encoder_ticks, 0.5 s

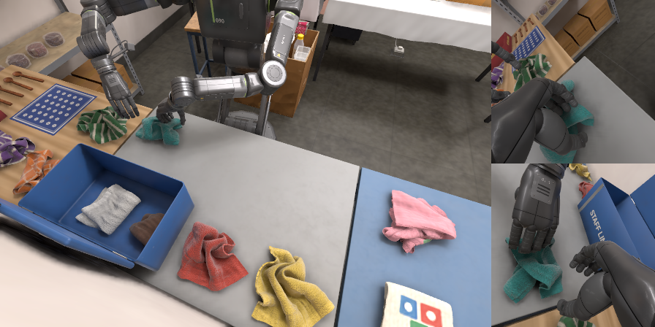R joints 71 66 -67 103 88 -57 -11, 494 -277 907, 0 0 -100, 71 70 0, 56, tips 15 11 124, 21 82 125, 4 82 125, -13 83 122, -28 85 109. L joints 68 1 -68 68 85 -73 -49, 451 -138 835, 0 0 -100, 29 96 0, 44, tips 15 -17 124, 21 -76 125, 4 -76 125, -13 -77 122, -27 -79 109. Torso joints 260. Base. Camera 1020 290 1514, -53 -13 -84, -23 97 0
2856,2801,1283,3224,3051,1394,1922,56,15,11,124,21,82,125,4,82,125,-13,83,122,-28,85,109,2817,2059,1274,2822,3013,1217,1487,44,15,-17,124,21,-76,125,4,-76,125,-13,-77,122,-27,-79,109,260,0,0,2048

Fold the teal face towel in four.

2855,2801,1284,3223,3052,1394,1921,56,15,11,124,21,82,125,4,82,125,-13,83,122,-28,85,109,2793,2055,1266,2803,3000,1238,1465,44,15,-17,124,21,-76,125,4,-76,125,-13,-77,122,-27,-79,109,261,0,0,2048
